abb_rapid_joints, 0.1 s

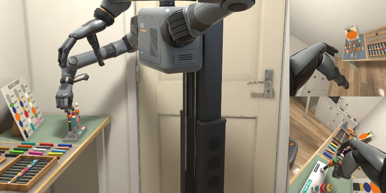R joints -22 68 1 111 99 -54 -59, 401 -383 142, 2 6 -100, 53 85 6, 15, tips 17 24 108, 26 68 109, 6 44 70, -13 41 62. L joints 78 118 -65 128 -87 56 -143, 464 274 471, 6 -1 -100, -100 0 -6, 96, tips 17 13 122, 29 -106 123, 6 -107 125, -18 -107 121. Torso joints 804. Base. Camera 723 1416 639, -36 -90 -23, -93 38 -2
T_ROB_R: MoveAbsJ [-21.8,68.0,1.4,111.4,99.3,-54.1,-59.2], vmax, fine, tool0;
T_ROB_R: g_MoveTo 15.2;
T_ROB_R: Set_thumb [17.0,23.9,107.6];
T_ROB_R: Set_index [25.8,67.7,109.4];
T_ROB_R: Set_middle [5.6,43.6,69.7];
T_ROB_R: Set_ring [-13.2,40.8,62.2];
T_ROB_L: MoveAbsJ [78.3,117.7,-65.2,127.7,-87.2,56.0,-143.3], vmax, fine, tool0;
T_ROB_L: g_MoveTo 96.0;
T_ROB_L: Set_thumb [16.9,12.6,122.0];
T_ROB_L: Set_index [29.1,-106.0,123.5];
T_ROB_L: Set_middle [5.6,-106.9,124.6];
T_ROB_L: Set_ring [-18.0,-107.0,121.0];
Set_torso [803.5];
Set_base [0.0,0.0,0.0];

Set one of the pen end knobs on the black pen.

T_ROB_R: g_MoveTo 15.1;
T_ROB_R: Set_thumb [16.9,24.3,107.3];
T_ROB_R: Set_index [26.2,68.0,109.4];
T_ROB_R: Set_middle [5.6,43.6,74.7];
T_ROB_R: Set_ring [-13.2,40.8,66.2];
Set_base [0.0,-0.2,0.0];
